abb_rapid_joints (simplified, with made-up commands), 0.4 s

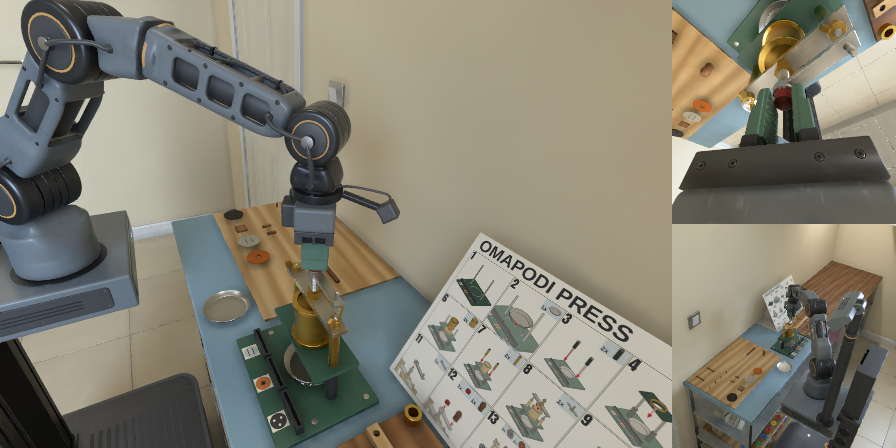R joints 44 34 76 0 70 -13, 446 -368 251, 0 0 -100, -50 -86 0, 19. Torso joints 539. Base. Camera 251 -761 557, 44 75 -49, 88 -48 5
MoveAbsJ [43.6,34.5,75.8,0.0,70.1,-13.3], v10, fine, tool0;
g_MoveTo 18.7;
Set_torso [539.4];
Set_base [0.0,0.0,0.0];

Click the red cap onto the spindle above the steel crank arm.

MoveAbsJ [43.5,35.9,76.6,-0.1,68.1,-13.3], v30, fine, tool0;
g_MoveTo 9.3;
